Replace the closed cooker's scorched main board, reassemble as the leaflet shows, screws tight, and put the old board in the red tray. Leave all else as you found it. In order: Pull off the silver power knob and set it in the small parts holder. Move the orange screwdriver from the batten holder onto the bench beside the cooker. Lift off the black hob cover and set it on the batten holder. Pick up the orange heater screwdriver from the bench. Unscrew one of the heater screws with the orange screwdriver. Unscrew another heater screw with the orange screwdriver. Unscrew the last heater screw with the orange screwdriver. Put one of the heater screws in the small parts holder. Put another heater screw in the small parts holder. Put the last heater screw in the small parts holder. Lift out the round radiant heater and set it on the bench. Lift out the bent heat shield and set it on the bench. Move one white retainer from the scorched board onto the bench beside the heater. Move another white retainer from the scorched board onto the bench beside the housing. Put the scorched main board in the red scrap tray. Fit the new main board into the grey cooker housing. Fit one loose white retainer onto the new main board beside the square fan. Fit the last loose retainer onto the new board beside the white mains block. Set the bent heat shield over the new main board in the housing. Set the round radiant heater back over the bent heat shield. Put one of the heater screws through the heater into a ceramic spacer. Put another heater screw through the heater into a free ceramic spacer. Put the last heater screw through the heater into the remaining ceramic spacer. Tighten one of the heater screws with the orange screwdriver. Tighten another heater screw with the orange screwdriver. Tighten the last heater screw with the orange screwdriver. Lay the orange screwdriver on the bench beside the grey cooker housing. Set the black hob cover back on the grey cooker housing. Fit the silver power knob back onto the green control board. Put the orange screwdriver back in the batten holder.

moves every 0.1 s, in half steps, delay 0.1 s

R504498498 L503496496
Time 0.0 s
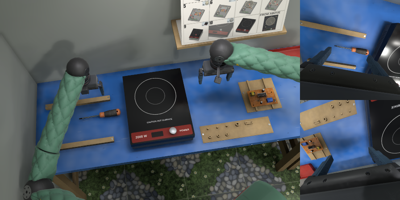C563 R560802428500600500401500490110e679760386 L422815421500600500599500510110e383809311

B499495503
L502496499 B497483512
B495468524
B493455533
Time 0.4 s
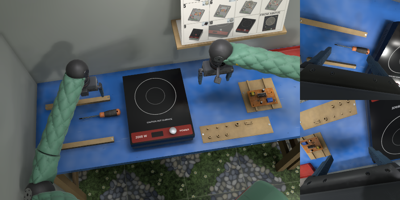C563 R560803428501600500401501487110e680760387 L421815418501600500599500513110e385808309

B493449537
B492447538
R496498500 B493454533
B494464525
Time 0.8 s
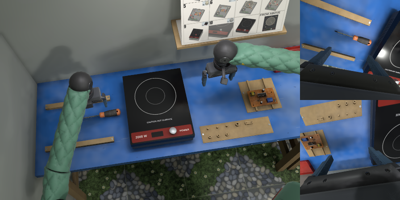C563 R564802427500600500403500477110e686760398 L427814402500600500597500523110e399808291

B497481513
hold
hold
hold
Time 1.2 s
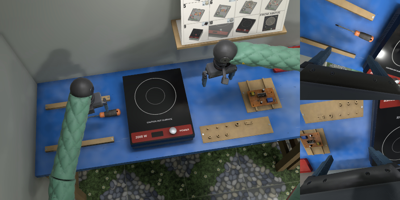C563 R563803427500600500404500474110e686760404 L428815398500600500596500526110e407809283

hold
hold
hold
hold
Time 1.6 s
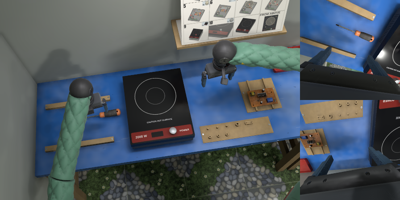C563 R563802427500600500404500474110e687760404 L428814397500600500597500526110e407808283

hold
L501498497
hold
R504496498 L504494498
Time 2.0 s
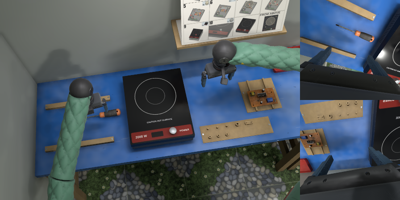C563 R563802427500600500404500474110e687760404 L428815397500600500597500526110e407809283

R504488498e492496502 L504486498e506494512
R504474498e490482503 L502472499e506480512
R504458498e490468503 L502458499e505464511
R503448496e490460503 L503446496e505456513
